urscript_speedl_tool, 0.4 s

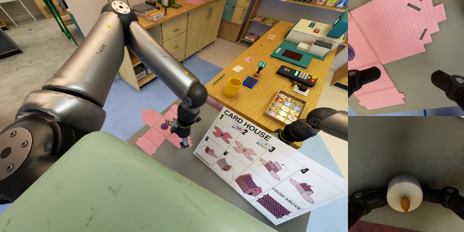R 482 648 226, -6 100 1, -94 -6 34, 33, tips 0 -27 129, 23 101 131, 0 23 130, -23 101 131. L 20 568 259, -12 99 3, 42 8 -91, 57, tips 0 38 136, 23 -99 132, 0 -37 137, -23 -102 129. Base. Camera 652, 0 83 56, 100 0 0

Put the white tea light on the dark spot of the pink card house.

speedl(in_tool([-0.001, 0.005, -0.037, 0.00, 0.00, 0.00]), a=5) # right
rq_move(220) # right
set_thumb([0.000, 0.002, 0.001]) # right
set_index([0.000, -0.014, 0.010]) # right
set_middle([0.000, -0.001, 0.001]) # right
set_ring([0.000, -0.014, 0.010]) # right
speedl(in_tool([0.000, 0.000, 0.000, 0.00, 0.00, 0.00]), a=5) # left
rq_move(138) # left
set_thumb([0.000, 0.000, 0.000]) # left
set_index([0.000, 0.000, 0.000]) # left
set_middle([0.000, 0.000, 0.000]) # left
set_ring([0.000, 0.000, 0.000]) # left
set_base([0.000, 0.000, 0.000])
